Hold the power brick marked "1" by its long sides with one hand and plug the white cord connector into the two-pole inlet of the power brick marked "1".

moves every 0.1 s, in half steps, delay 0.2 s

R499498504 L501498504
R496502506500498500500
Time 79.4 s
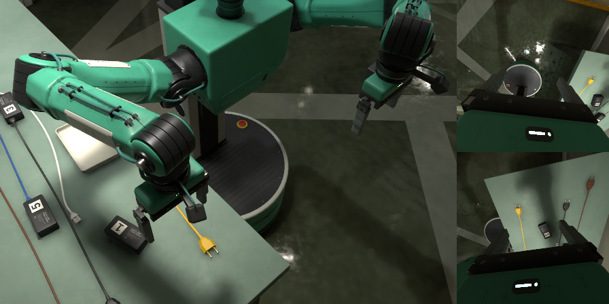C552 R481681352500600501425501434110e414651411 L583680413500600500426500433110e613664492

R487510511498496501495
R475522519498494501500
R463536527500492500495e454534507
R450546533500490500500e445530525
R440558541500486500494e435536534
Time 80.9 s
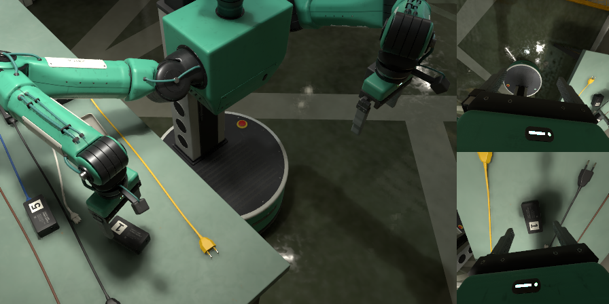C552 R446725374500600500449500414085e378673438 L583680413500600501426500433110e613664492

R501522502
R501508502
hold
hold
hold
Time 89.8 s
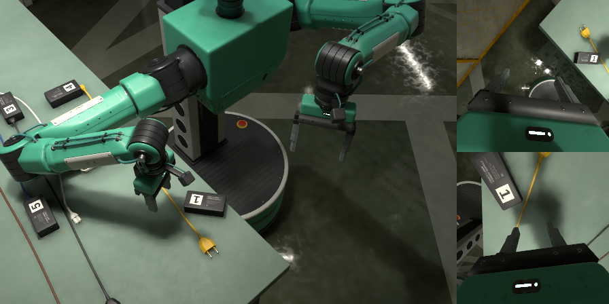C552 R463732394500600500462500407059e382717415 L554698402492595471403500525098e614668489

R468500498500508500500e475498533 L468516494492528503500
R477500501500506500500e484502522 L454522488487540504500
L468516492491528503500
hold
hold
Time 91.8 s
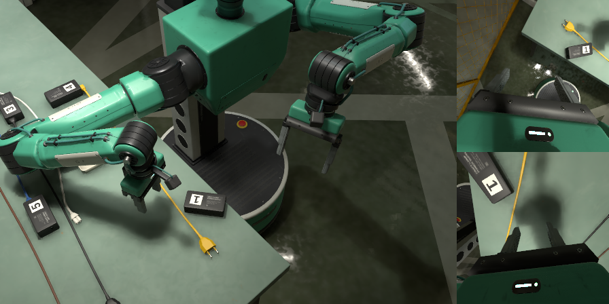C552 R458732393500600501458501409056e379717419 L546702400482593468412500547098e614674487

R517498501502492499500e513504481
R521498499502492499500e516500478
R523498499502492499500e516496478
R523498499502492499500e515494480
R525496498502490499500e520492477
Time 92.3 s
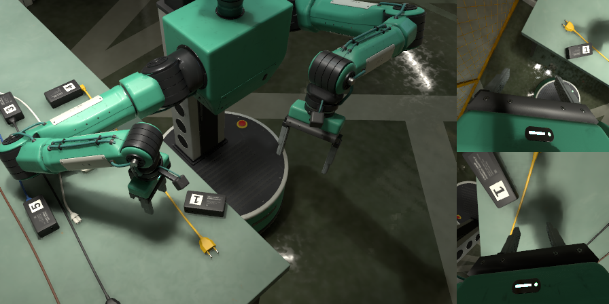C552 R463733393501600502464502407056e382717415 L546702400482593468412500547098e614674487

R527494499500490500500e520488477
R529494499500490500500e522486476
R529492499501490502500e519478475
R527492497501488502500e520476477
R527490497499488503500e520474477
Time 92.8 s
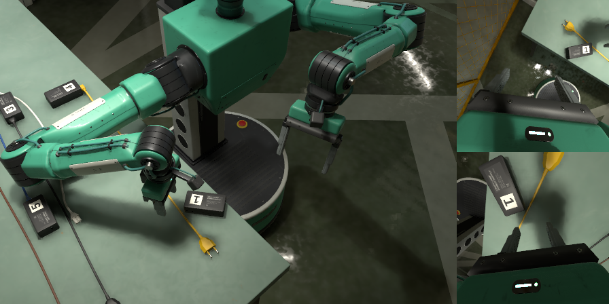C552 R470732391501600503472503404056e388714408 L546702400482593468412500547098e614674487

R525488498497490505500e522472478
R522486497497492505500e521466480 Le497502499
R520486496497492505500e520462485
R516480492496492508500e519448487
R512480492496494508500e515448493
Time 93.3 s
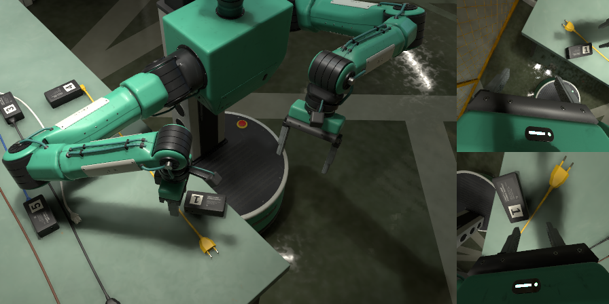C552 R476730390497600503481502402056e393705403 L546702400482593468412500547098e614674487

R506480492496496508500e510450499
R499480492494498508500e508450504
R495478491494502508500e506442511
R488476489494504508500e501442516
R481472487492504509500e497444522
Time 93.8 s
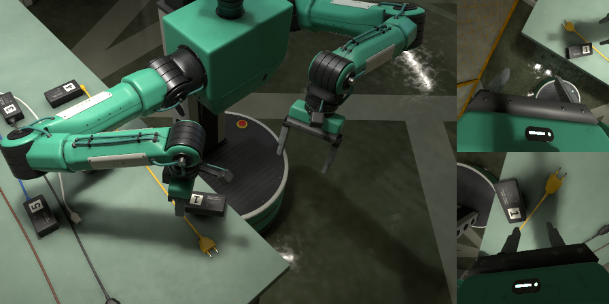C552 R478725387488599498485497401056e396691403 L546702400482593468412500547098e614674487

R475472487492506509500e496446527
R468472487494510508500e490446535
R462472487494512506500e487446542
R456472489494514506500e482452546
R448472490495516504500e481456551
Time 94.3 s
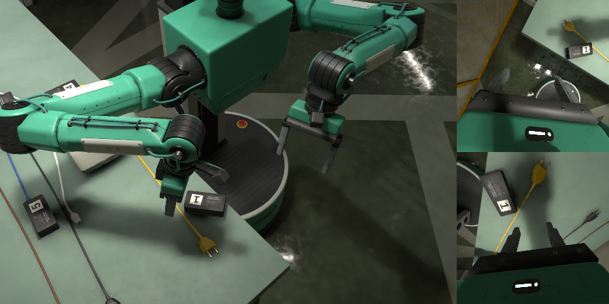C552 R472718383481598494480490403056e393677412 L546702400482593468412500547098e614674487

R444474491495516504500e478462554
R441474492494518502500e477468558
R435476496496520501500e474474561
R433480501497520499500e472482562
R432482504497520497500e472488562
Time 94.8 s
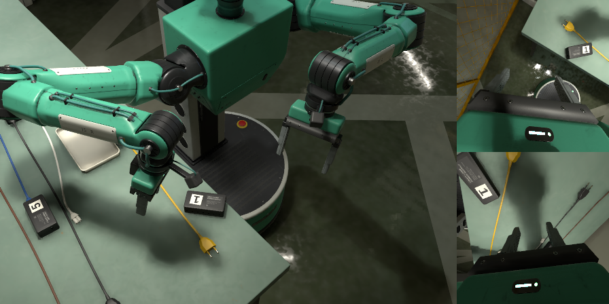C552 R455711380478597493463485408056e386668427 L546702400482593468412500547098e614674487

R432486506497520497500e472494562
R431490508498520494500e473500559
R432494510498520494500
R435498513499520492500
R437502514499518492500
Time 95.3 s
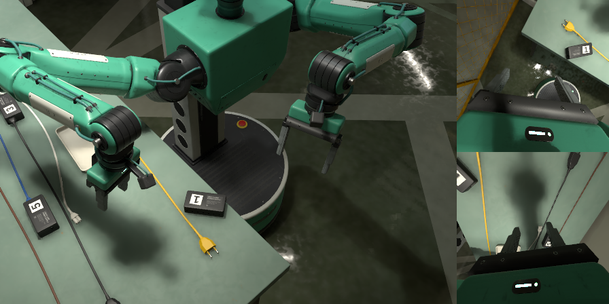C552 R438709380481598495447486416056e378667445 L546702400482593468412500547098e614674487

R440504516499516492500
R445506518501516491500e482520546
R451508518501516491500e482524540
R455512517501514491500e483524537
R459512516499512492500e486522534
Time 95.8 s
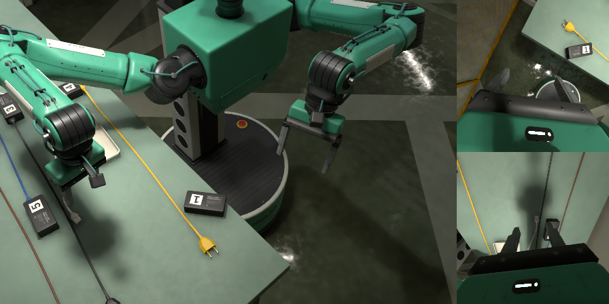C552 R422711384489599498433491426056e372672459 L546702400482593468412500547098e614674487

R465512516499510492500e489520531
R470510516502510493500e490518527
R475510515502508493500e492518520
R480508511501506496500e493514517
R484506509501504496500e496510512
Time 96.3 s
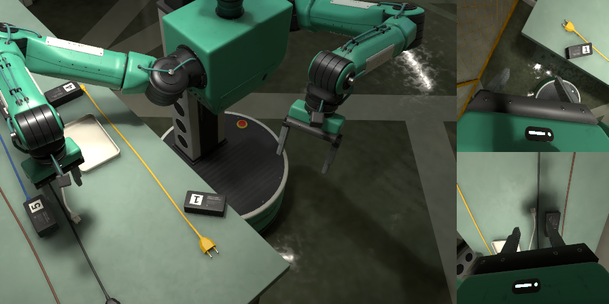C552 R412714388497600500426498433056e368678468 L546702400482593468412500547098e614674487

R490504508501504497500e496508508
R496502506
hold
hold
R499502503 L492502501498508501500
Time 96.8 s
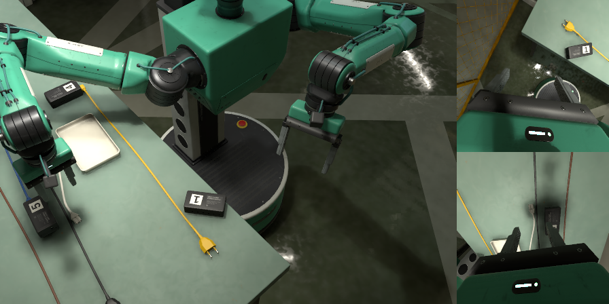C552 R409716389500600501423500436056e368679470 L546702400482593468412500547098e614674487

R499510503498500501497 L482508497495518504497
R499518503497498499500 L471516495493528504500
R501524504500498500497 L462520494492536507496
R501530504500496500500 L450524489491546509500
R499534504 L446530489489554512500
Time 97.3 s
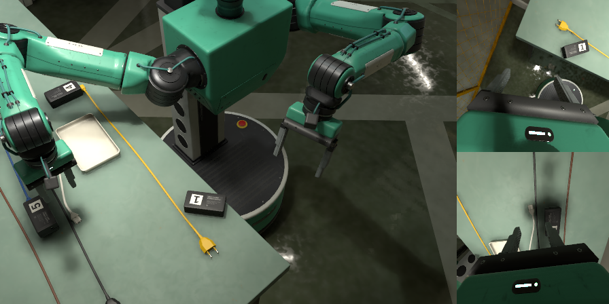C552 R409719389500600500424500435050e367681471 L541705399475591468421500561093e614680484

R499536503 L440532490489558512500
R499536504500496500496 L440530490490558514495e471562463
R499532504 L438532491492558515500e463558464
R499526504497498499500 L439534493495556516500
R499520503 L437540496497556516500
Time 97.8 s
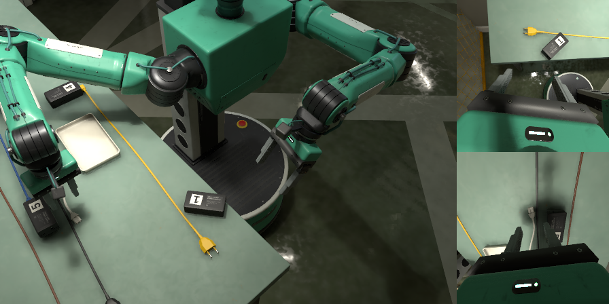C552 R409729389500600500426500433046e366683472 L526713395450584479461500592088e608696474

R499512503500498500500 L434544499498554513500
L436552504499546509500
R501500502 L441556507498532507497
L456546508499518504500
L473530509500510500500
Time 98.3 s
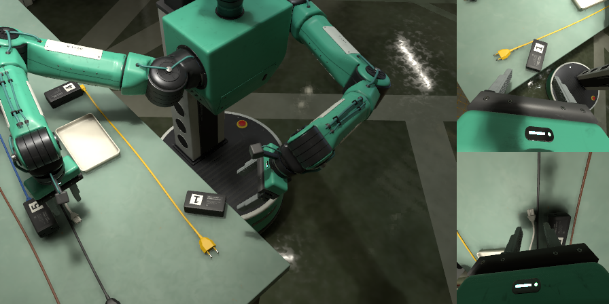C552 R409734389500600500427500432046e366684473 L507727394436577506510500600084e592711465

L489514506
L497504503
Le497496499
hold
hold
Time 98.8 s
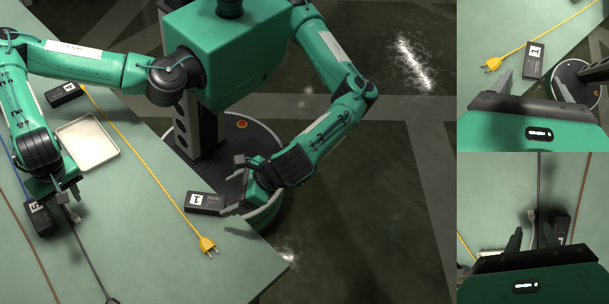C552 R409734389500600500427500432046e366684473 L503732395436577510514500599085e589713464

hold
hold
L492508503498500501492
R501500504498500501490 L482520504498500501484
R501508504 L473532507
R501518502500500500487 L469538508500498500500
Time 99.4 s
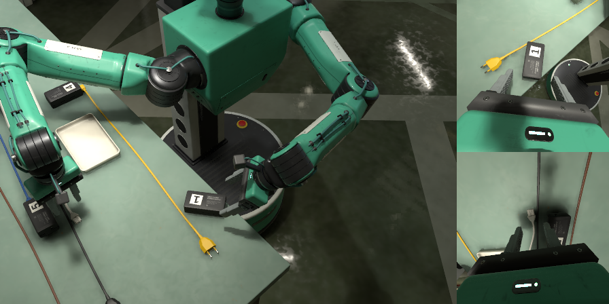C552 R409734389500600500427500432046e366684473 L502733395436576509514500599069e589715464

R501528502 L471536508e485516494
R501534502 L478526505500500500460e489508497
R501528504 L489512504500500500460
R501522504 L499504503500500500460
R501518502 L501504502500500500490
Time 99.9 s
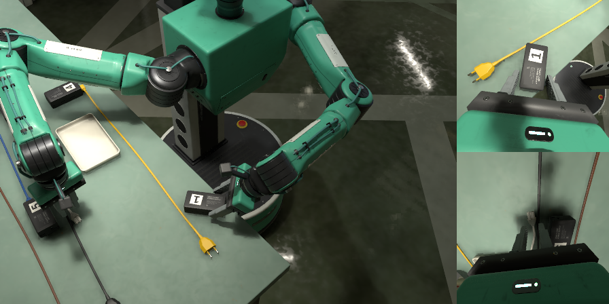C552 R409741389500600500427500432025e366685473 L495741396436576509514500599050e586718463

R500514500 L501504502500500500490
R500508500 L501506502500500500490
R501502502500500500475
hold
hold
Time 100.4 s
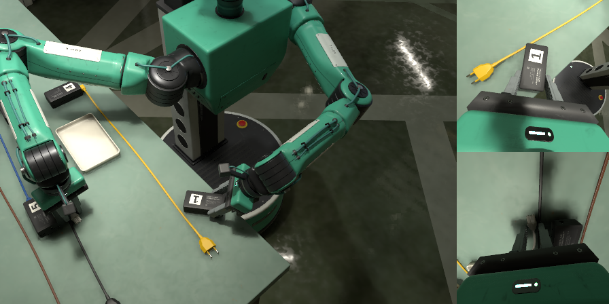C552 R409745390500600500427500432025e366686472 L495741396436576509514500599049e586718463

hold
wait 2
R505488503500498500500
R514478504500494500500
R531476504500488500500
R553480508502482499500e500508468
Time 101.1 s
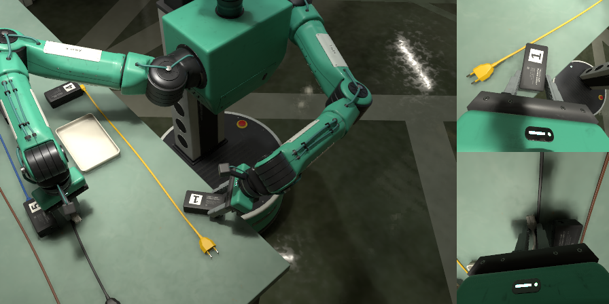C552 R410743390500600500428500431017e366685472 L495741396436576509514500599049e586718463

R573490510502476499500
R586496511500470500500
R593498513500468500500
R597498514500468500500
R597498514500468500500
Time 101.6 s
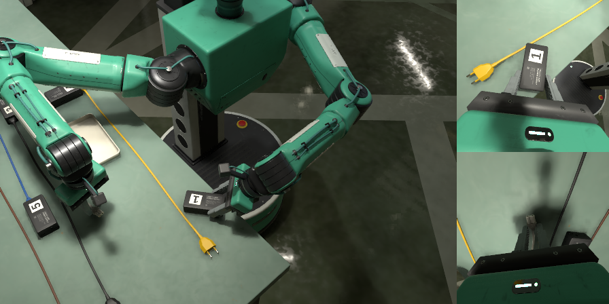C552 R427740392500600500444500417017e366687460 L495741396436576509514500599049e586718463

R595498515500466500500e515526411
R593498513499468498500e523534404
R589500513499470498500
R575504511500474500500
R560506510502480499500
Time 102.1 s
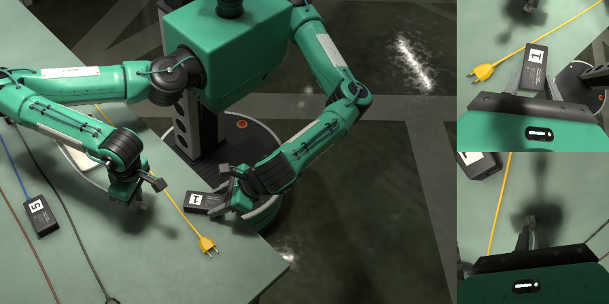C552 R453740395499600500471500404017e372693435 L495741396436576509514500599049e586718463

R542508507501486497500
R529508505499490498500
R514506504
hold
R501498502
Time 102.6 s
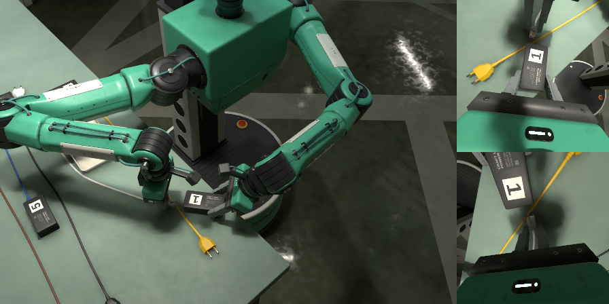C552 R466742397500600500486500401017e377698423 L495741396436576509514500599049e586718463

hold
hold
hold
hold
R503498501500500506500
R507496502501500515500
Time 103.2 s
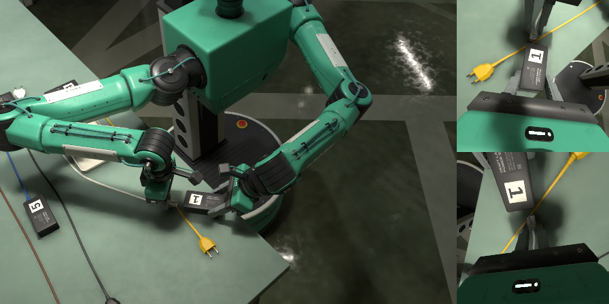C552 R466742397500600500486500401017e378698423 L495741396436576509514500599049e586718463

R509496503502498518500
R509498503502498518500
R511498501503500514500
R515496499501500508500
R513496502501500504500
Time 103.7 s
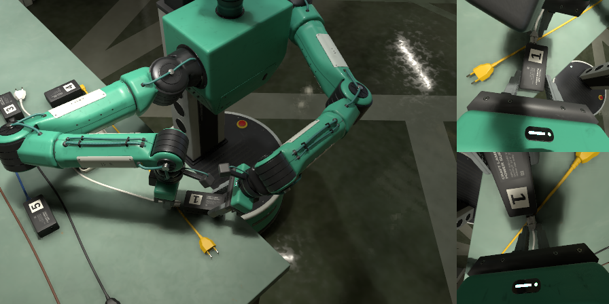C552 R468742397486599502487500401017e386705410 L495741396436576509514500599049e586718463

R509498503501500502500
R509500501
R508500499
R508498499
R509498501
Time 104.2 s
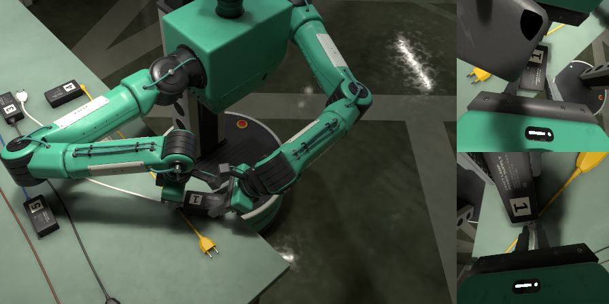C552 R471742397484599502487500401017e390709405 L495741396436576509513500599049e586718463

R506498500
R504498501
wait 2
R509498501499500496500
R513498500
R516498499500500494500
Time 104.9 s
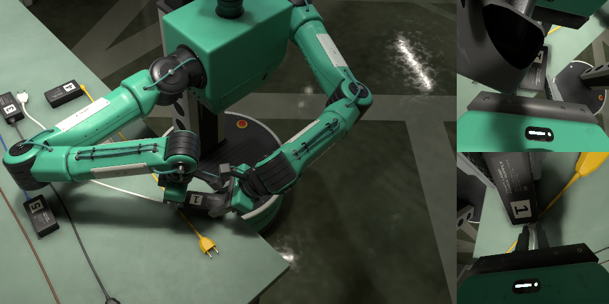C552 R472742397484599502487500401017e391710404 L496741396436576509513500599049e586718463

R516498499500500494500
R517498501497500492500
R517498501497500492500
R519498500499500492500
R521498499499498492500
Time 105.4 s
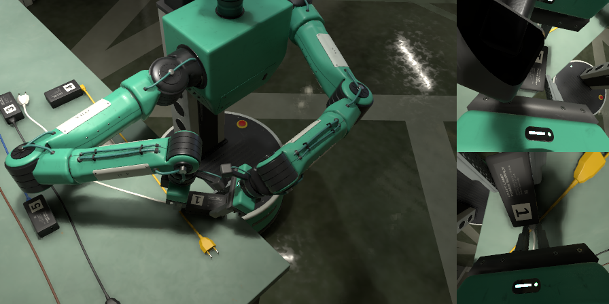C552 R475742396487599501487499401017e393711403 L497741396436576509513500599049e587718464

R521498499499498490500
R521498499
R521498499499500490500
R521498499
hold
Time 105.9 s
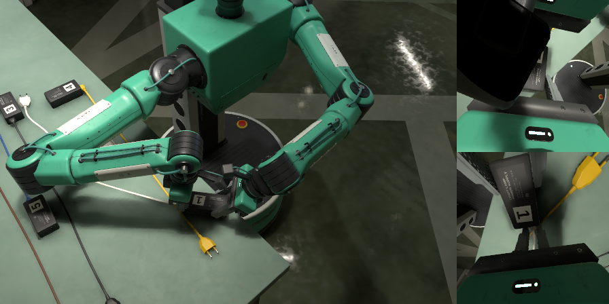C552 R477742396489599501487500401017e393712402 L498741395436577508513500599049e587718464

hold
hold
R505498503
R497498505
R491498505 L481504506
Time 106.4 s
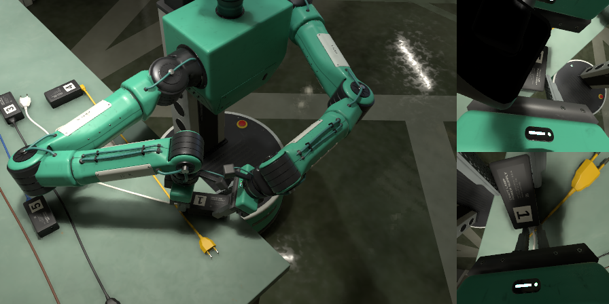C552 R477742396490600501487500401017e393711402 L497741395436577508513500599049e587718464

R489498504501500496513 L485502505500500500513
L491502505
R499498503499500498500
hold
R499496504499500498506 L503496503498500501508
